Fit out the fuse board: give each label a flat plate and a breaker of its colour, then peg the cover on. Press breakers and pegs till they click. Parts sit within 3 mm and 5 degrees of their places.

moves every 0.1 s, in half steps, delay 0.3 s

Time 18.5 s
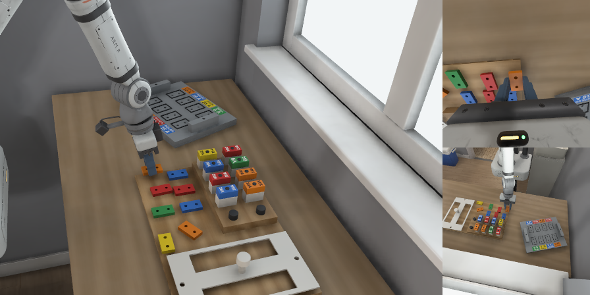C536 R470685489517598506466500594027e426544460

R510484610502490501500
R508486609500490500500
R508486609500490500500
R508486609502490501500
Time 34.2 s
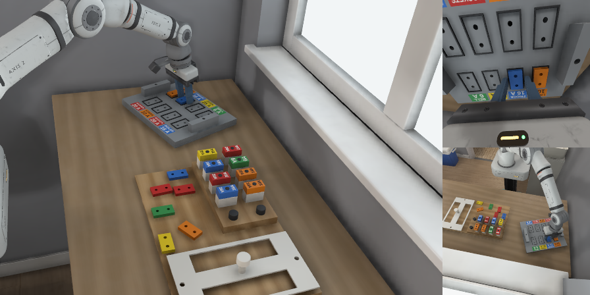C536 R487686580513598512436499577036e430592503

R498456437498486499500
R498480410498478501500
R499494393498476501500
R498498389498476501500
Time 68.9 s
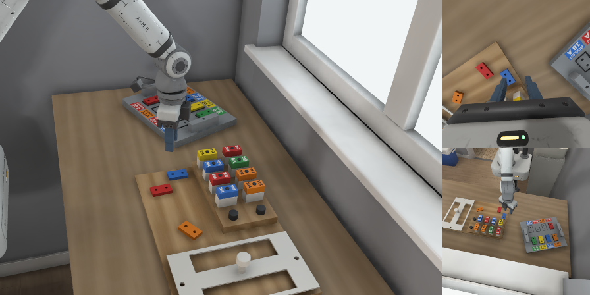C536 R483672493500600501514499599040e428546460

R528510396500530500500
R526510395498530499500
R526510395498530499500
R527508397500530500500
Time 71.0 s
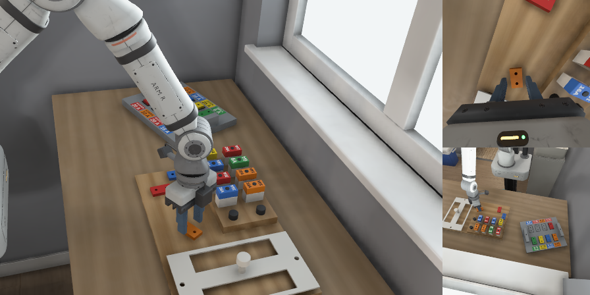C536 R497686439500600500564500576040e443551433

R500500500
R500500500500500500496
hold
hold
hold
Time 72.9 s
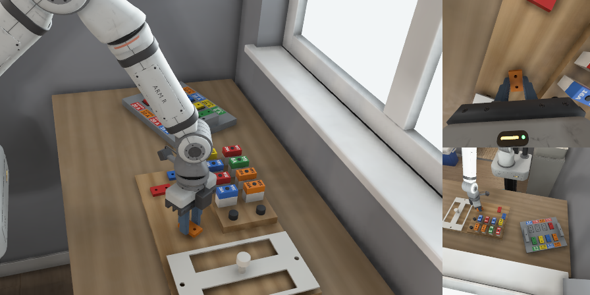C536 R497687440500600500564500576027e444552434

R476486608500466500500
R477488608500466500500
R477488608500466500500
R476488608502466501500
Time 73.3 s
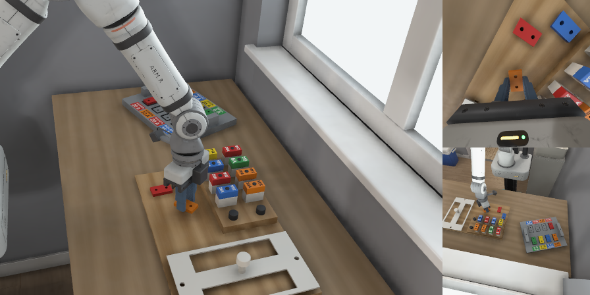C536 R493683457500600500549500587027e440549443

R476488608502466501500
R478488606500466500500
R477486608500466500500
R476486608502466501500
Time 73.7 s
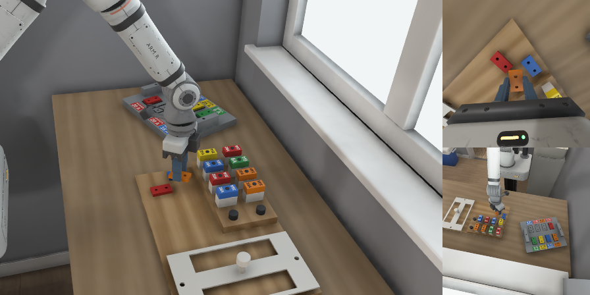C536 R488681480500600500525500597027e435549455

R476488606502466501500
R478488606500466500500
R477488608500466500500
R476488608502466501500
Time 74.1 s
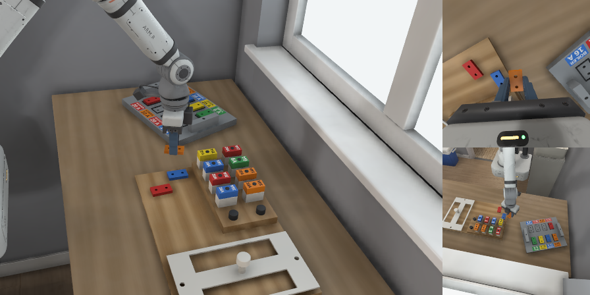C536 R483678503500600500500500600027e431551466

R476488608502466501500
R477486608500466500500
R476486608500466500500
R476488606502466501500
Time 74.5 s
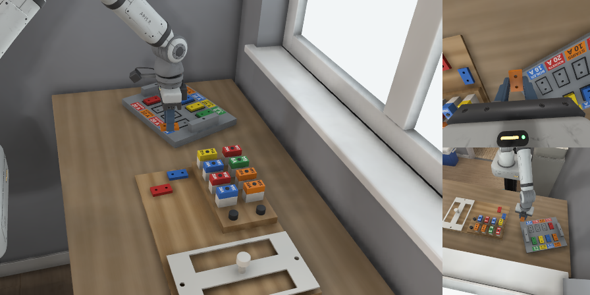C536 R478676527500600500474500597027e427556477

R478492600502468501500
R481500590500470500500
R486520567500478500500
R492540539502488501500
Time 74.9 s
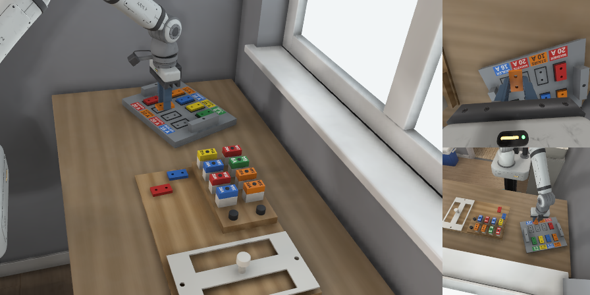C536 R473673550500600500450500587027e424563488

R497542518
R499532504
R500518500
R500508500
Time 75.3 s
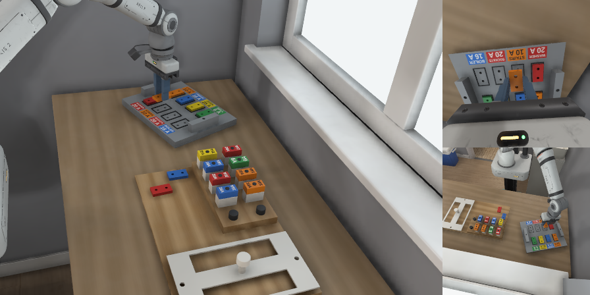C536 R469677564500600500437500577027e424573497

hold
hold
hold
R500506500499500498500
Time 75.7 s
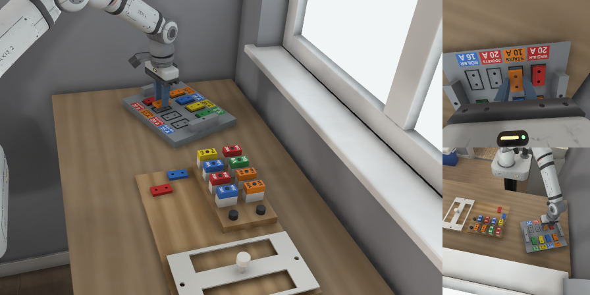C536 R469682565500600500437499577027e424576498

R500514500
R498516499
R498512499
R500508500
R500508500
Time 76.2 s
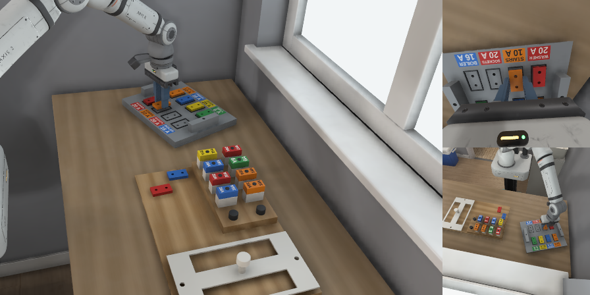C536 R469683565501600500437501577027e424577499

R500506500
hold
hold
R500504500500500500510
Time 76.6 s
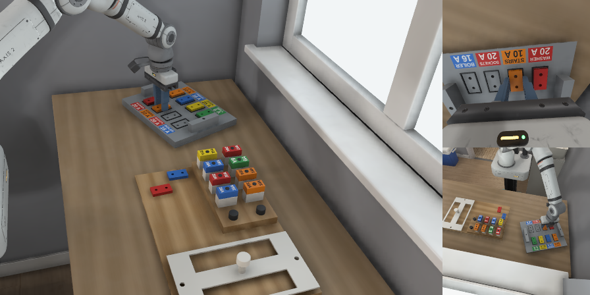C536 R469686565501600500437501577027e425578500

R500504500500500500509
hold
hold
hold
hold
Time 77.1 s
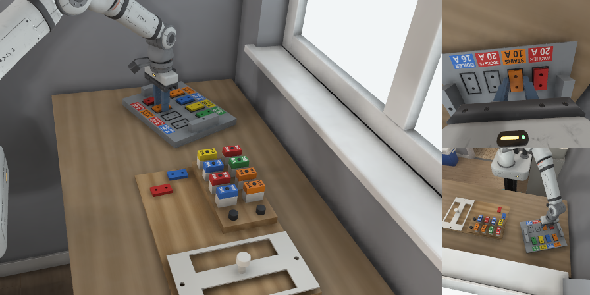C536 R469686565501600500437500577034e425578500

R500498500
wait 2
R500486500
R499474496
R502464480500502500500
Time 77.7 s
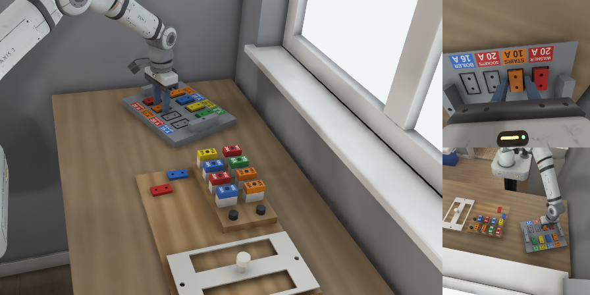C536 R469686565501600500437500577036e425578500

R504464459500504500504
R507474429500506500500
R508490404500508500500
R510498392500510500500
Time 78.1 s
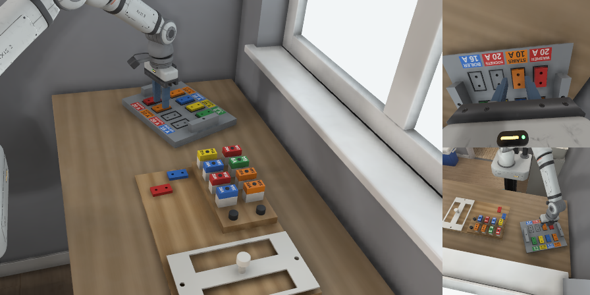C536 R469681563501600500437501578036e424574498

R509498390500510500500
R509498388499510502500
R509498388499510502500
R510498390498510499500
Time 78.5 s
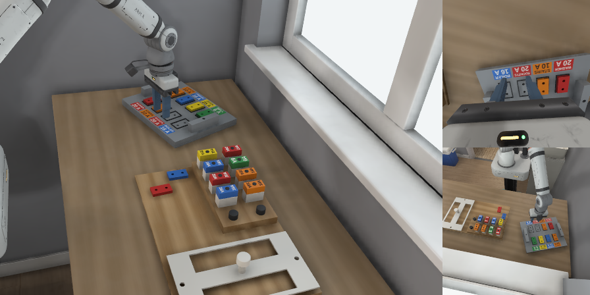C536 R471678542501600500442500582040e425562488

R510496390498510499500
R509496388500512500500
R509498388500512500500
R510498390498510501500
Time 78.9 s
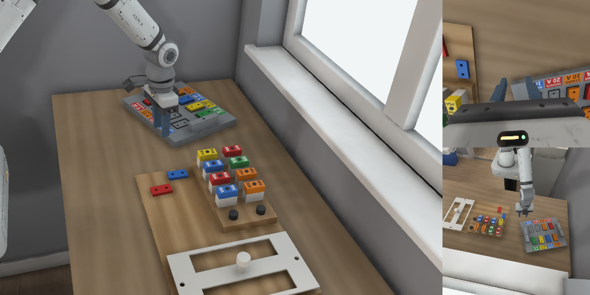C536 R473678518501600500449500586040e426553475

R510498390498510501500
R510498390500510500500
R508500398500510500500
R506510420
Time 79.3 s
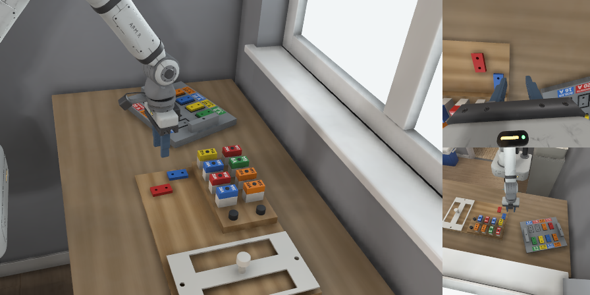C536 R476677494500600500456500590040e427547463

R506520445498504499500
R504526472
R500528492
R500520500
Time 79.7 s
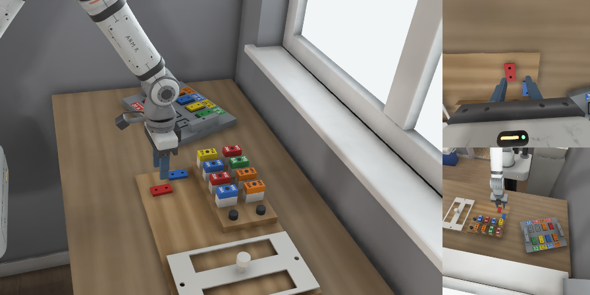C536 R477679475500600501461499592040e429543452

hold
R500500500
hold
hold
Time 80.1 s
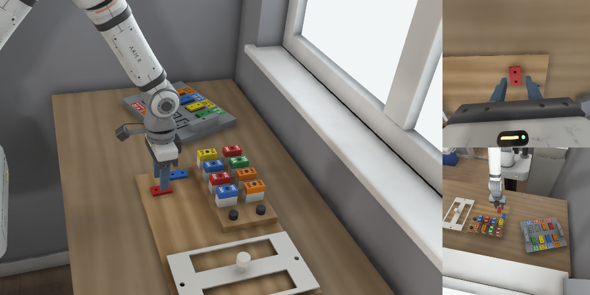C536 R478684473500600500462500592040e432546452

R499512498
R499522496
R501528498
R500526500
R500516500
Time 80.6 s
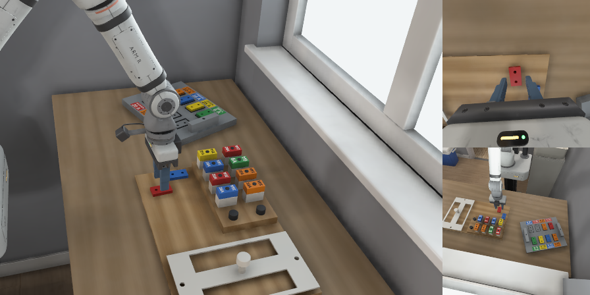C536 R478684472500600500462500592040e433546452

hold
hold
R500498500500500500496
hold
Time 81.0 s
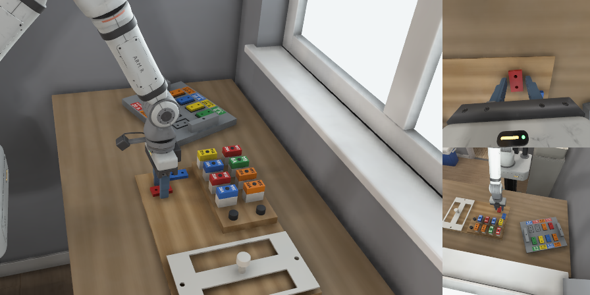C536 R478689472500600500462500592040e436549453

hold
R498500499500500500496
hold
R500500500500500500496
hold
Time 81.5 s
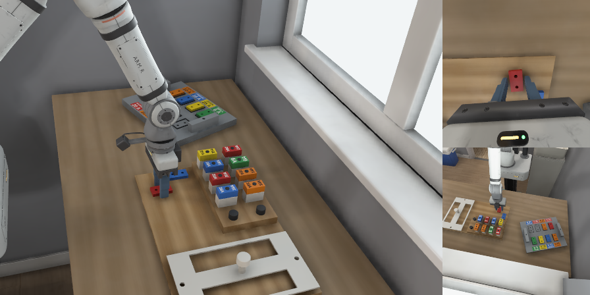C536 R478689472500600500462500592036e436549453

R500500500500500500496
hold
hold
R500500500500500500506
